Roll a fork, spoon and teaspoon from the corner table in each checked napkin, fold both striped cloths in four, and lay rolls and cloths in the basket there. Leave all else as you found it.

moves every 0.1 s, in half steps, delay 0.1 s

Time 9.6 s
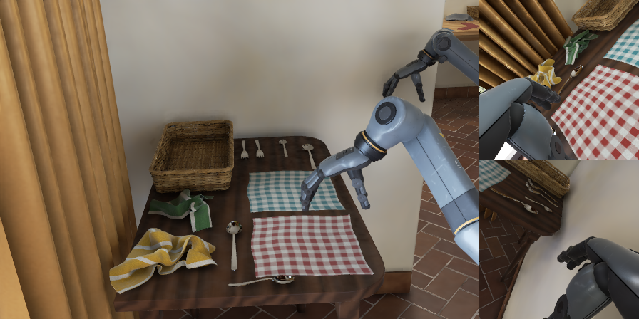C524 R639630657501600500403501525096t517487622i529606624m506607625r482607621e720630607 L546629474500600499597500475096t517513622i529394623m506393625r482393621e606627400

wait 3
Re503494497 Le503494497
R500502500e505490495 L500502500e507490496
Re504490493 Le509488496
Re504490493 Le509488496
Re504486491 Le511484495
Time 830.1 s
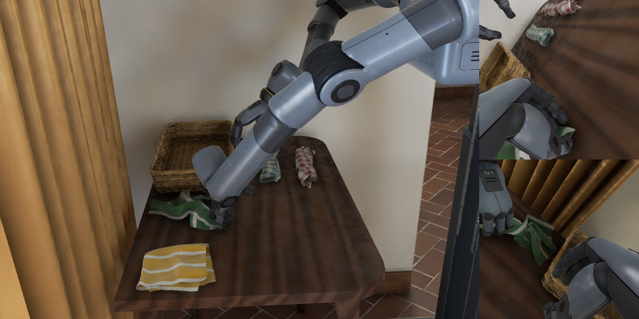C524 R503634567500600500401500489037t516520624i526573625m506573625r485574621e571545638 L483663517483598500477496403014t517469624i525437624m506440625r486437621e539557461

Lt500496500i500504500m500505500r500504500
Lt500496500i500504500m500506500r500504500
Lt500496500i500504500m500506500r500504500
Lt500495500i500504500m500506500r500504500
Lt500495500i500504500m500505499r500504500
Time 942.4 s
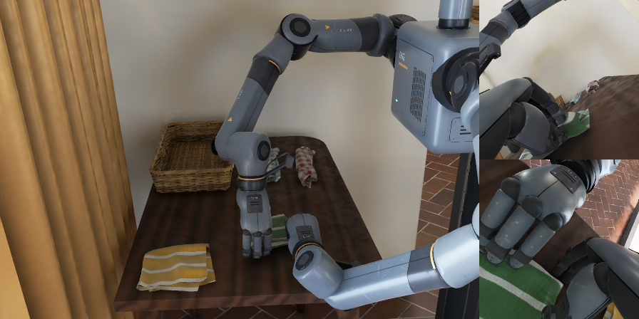C524 R505660489494591542507542410045t517516624i526578625m506577624r485578621e532557557 L530660490493571570506571430000t516457622i525440624m506441626r487446621e595601401

R500494500
R500490500
R500484500
R498472500
R498462500
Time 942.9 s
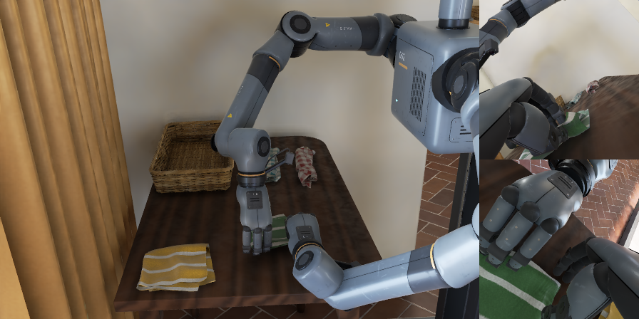C524 R505657489494591542507542410045t517516624i526578625m506577624r485578621e532555558 L530660490493571570506571430000t516457622i525440624m506441626r487446621e595601401

R498458500
R498462502
R499472506496494498500
R501480510489486495500
R507486525485482492500
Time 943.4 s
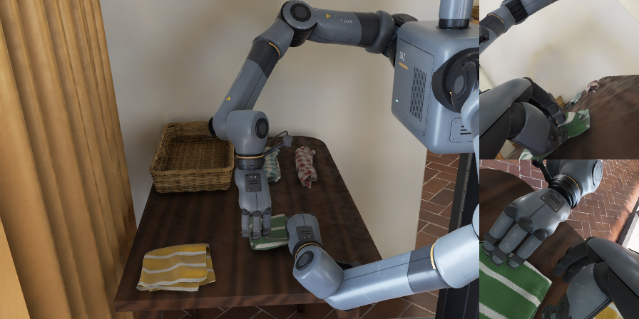C524 R505647490493592538512538408045t517516624i526578625m506577624r485578621e532549563 L530660490493571571506571430000t516457622i525440624m506441626r487446621e595601401

R511488539483478490500
R514490551483476490500
R517492558483476490500
R519494562483476490500
R519496562481476488500
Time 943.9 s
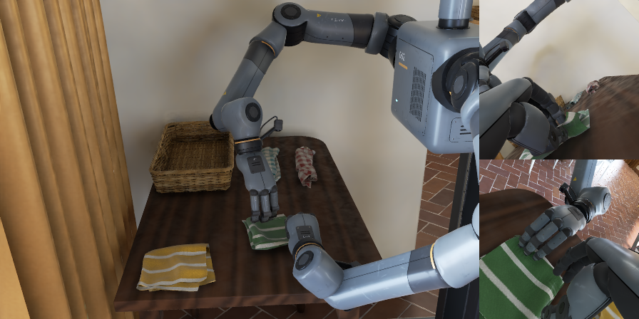C524 R508644502495597522533522408045t517516624i526578625m506577624r485578621e531552581 L530660490493571571506571430000t516457622i525440624m506441626r487446621e595601401

R516498554481478490500
R515498547483478492500
R518502538484476498500
R520506532482474504500
R522510530483476506500
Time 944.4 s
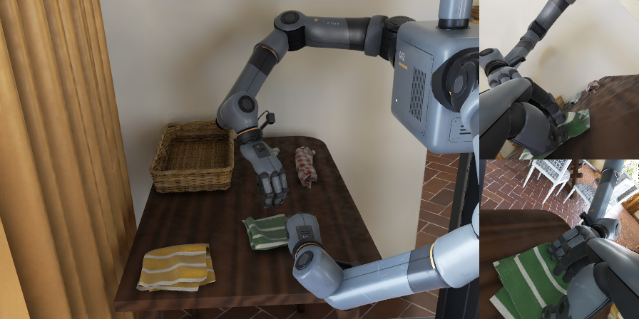C524 R513644514497600503554505416045t517516624i526578625m506577624r485578621e535559600 L530660490493571571506571430000t516457622i525440624m506441626r487446621e595601401

R526514529483476508500
R527518525483476508500
R529522523483476508500
R531526521483476508500
R532528518483474506500
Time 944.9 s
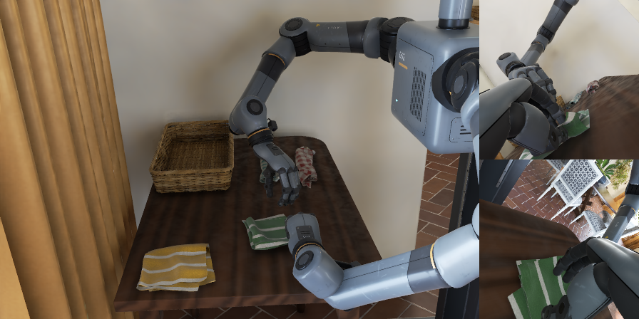C524 R521649521490598485572496431045t517516624i526578625m506577624r485578621e540566612 L530660490493571571506571430000t516457622i525440624m506441626r487446621e595601401

R534530516483474506500
R532530512483478508500
R519520506489486505500
R506506501
R500500500
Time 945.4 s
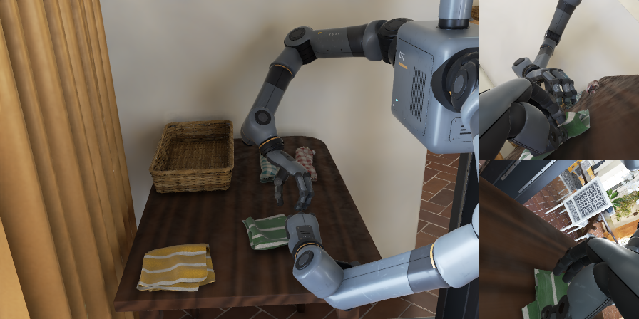C524 R528655523489595469584492446045t517516624i526578625m506577624r485578621e545573618 L530660491493571570506571430000t516457622i525440624m506441626r487446621e595601401

hold
R500502500
R500510502
R502522502500498500500
R502526502500496500500
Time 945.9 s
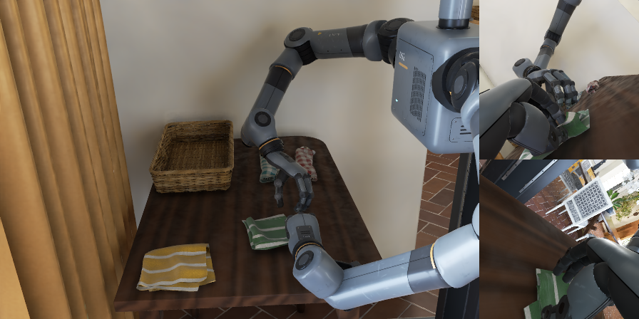C524 R528657523489595469584492446045t517516624i526578625m506577624r485578621e545574618 L530660490493571570506571430000t516457622i525440624m506441626r487446621e595601401

R502526502500496500500
R502526502500496500500
R502526502500496500500
R502516502
hold
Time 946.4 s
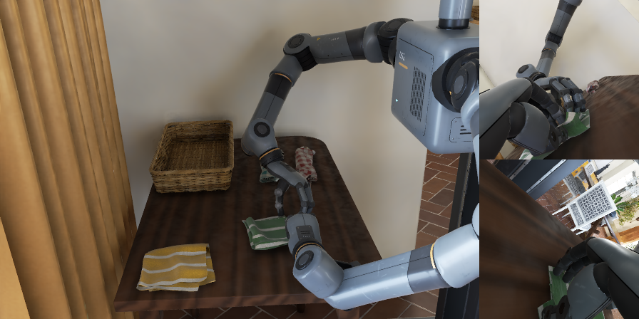C524 R528663524490595469586492450045t516516624i526578625m506577624r485578621e544578616 L530660490493571570506571430000t516457622i525440624m506441626r487446621e595601401

hold
Rt502500500
Rt502504500i500497500m500497500r500497500
R502506502502506500500t501509500i499491500m500492500r501491500
R506506501502512502500t501512500i499488500m500488500r501488500
R508506503502514502500t501512500i499487500m500489500r501489500
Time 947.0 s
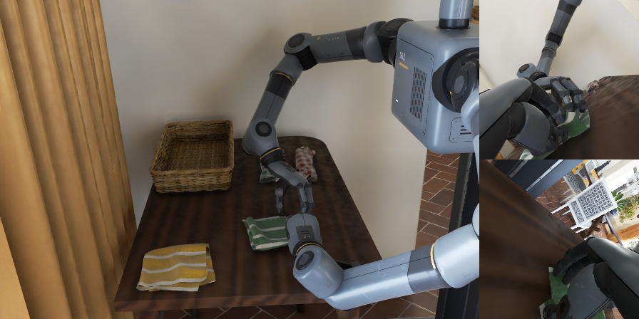C524 R529663524489595470584493447036t516521624i526574625m506572625r485572621e544578616 L530660490493571571506571430000t516457622i525440624m506441626r487446621e595601401

R507506505502514504500t501505499i500495499m500498499r500495500
R505506506502516504500t502516495i499489497m500496498r500495500
R505506506502516504500t503526490i499484494m500492497r500496500
R505506506502518502500t503526490i499484495
R504504504502520502500t499489505i500504503m500501502r500501500
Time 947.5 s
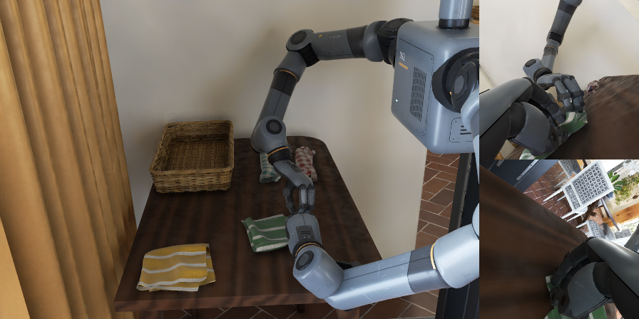C524 R531663525482595474576496435000t518546617i524557621m506560622r486561621e547576620 L530660490493571571506571430000t517457622i525440624m506441626r487446621e595601401

R506502503500522500500t499492504i500502502m500502502r500498500
R508504503500522500500t499485505i501507503m500504502r500502500
R506504501500516500500i501508502
R502504502500508500500i501509503
Ri501509502
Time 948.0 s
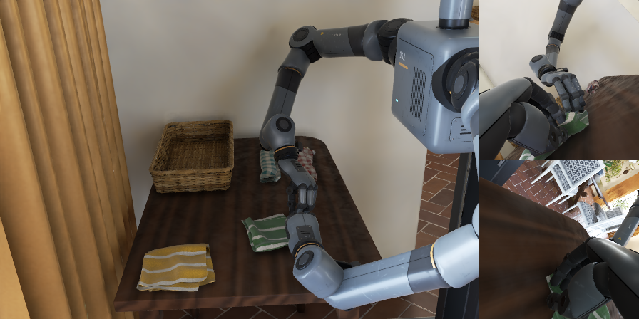C524 R531663525478595478564496423013t517531623i525559624m506563624r486563621e549574623 L530660490493571570506571430000t517457622i525440624m506441626r487446621e595601401

Ri501508502
R500500500i501508502
Ri501508502
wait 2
Ri500503501
R500500500t500495500i501507501m500505500r500505500
R500496500t500490500i501513500m500511500r499509499
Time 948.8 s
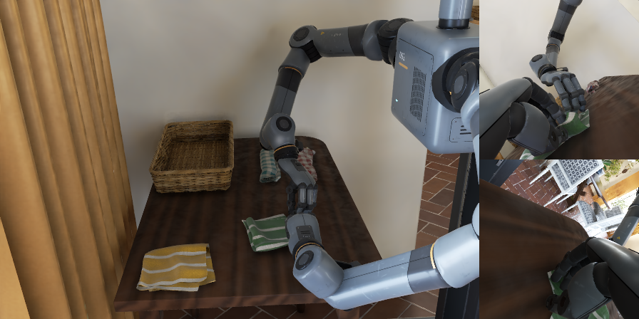C524 R531663525478595478563496423017t517531624i525566625m506563624r486563621e549574623 L530660490493571570506571430000t517457622i525440624m506441626r487446621e595601401

R500492498t500487500i502518499m500513500r499509500
R500490498500496500500i501512499r499509500
R498492500498490498500i500500499
R494496499498482496500i499494500
R492498499498478496500
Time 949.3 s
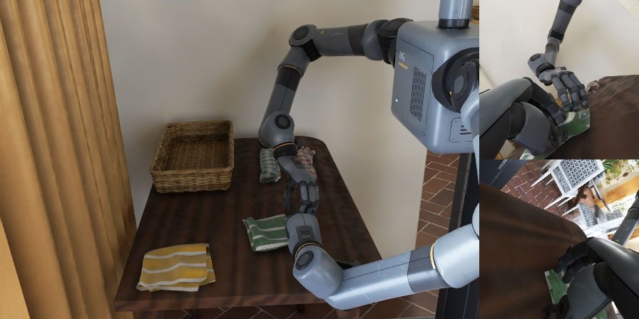C524 R531661525479595476566496425046t517517624i527582625m506577624r485576621e549573623 L530660490493571571506571430000t517457622i525440624m506441626r487446621e595601401

R490498497498476496500
R487498495498474496500
R489498495498474496500
R492500497498478496500
R494500499498482496500
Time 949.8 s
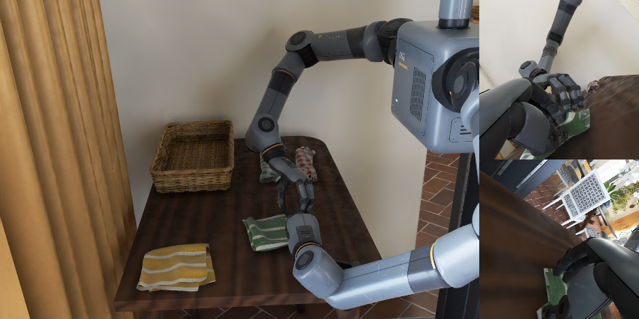C524 R529661524489595470582491443044t517517624i526577625m506577624r485577621e546577618 L530660490493571570506571430000t517457622i525440624m506441626r487446621e595601401

R496502500498488498500
R498508500500494500500
R500514500500498500500
R500518500
R500518500
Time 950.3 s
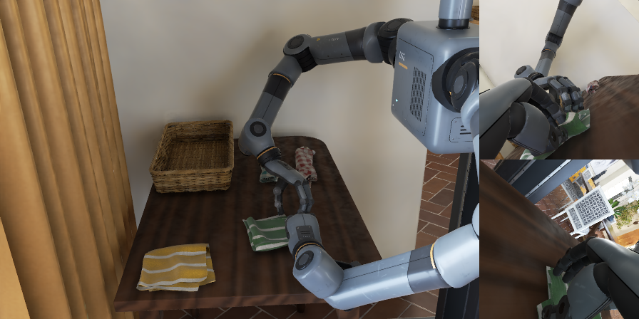C524 R528662524494594468587489452044t517517624i526577625m506577624r485577621e544579615 L530660490493571570506571430000t517457622i525440624m506441626r487446621e595601401

hold
hold
hold
R502512502500506496500t502504500i500495500m500496500r500495500
R506512503498514496500t501509500i499489500m500490500r501490500
